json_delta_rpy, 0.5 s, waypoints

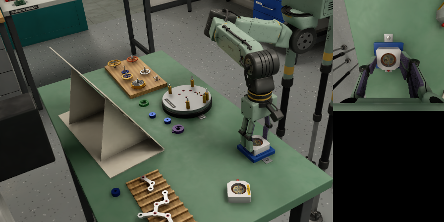R 670 326 46, 0 0 -100, 100 1 0, 57. Camera 1222 969 729, -33 -76 -56, -89 45 -9

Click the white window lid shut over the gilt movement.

{"arm": {"position": {"x": 0.1, "y": 0.0, "z": 1.5}, "rotation": {"roll": 0.0, "pitch": 0.2, "yaw": 0.0}, "grip": 0.40}}
